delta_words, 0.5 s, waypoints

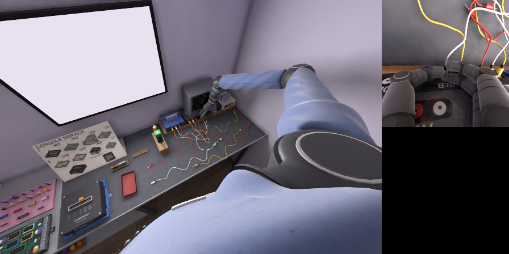R 129 856 783, -19 98 0, -86 -17 -48, 2, tips 0 -13 159, 15 10 161, -15 12 162. Base. Head -29 52. Camera 927, 0 79 61, 100 0 0

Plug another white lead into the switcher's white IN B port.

R up 2 near 1 tipaway 0 open 16t500492499i500510499m500507498 B500500500 E499500
